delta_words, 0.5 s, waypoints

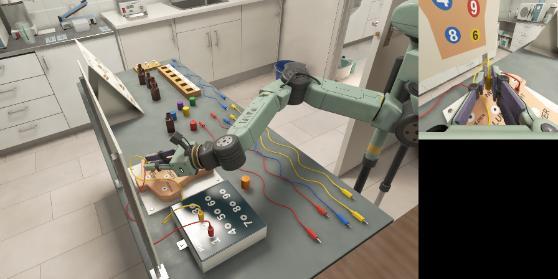R -200 515 577, -90 34 26, 27 -3 96, 13. Base. Camera 611, -4 60 80, 100 7 0

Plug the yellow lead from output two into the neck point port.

R left 27 down 4 away 8 tipaway 0 close 2 B500500500
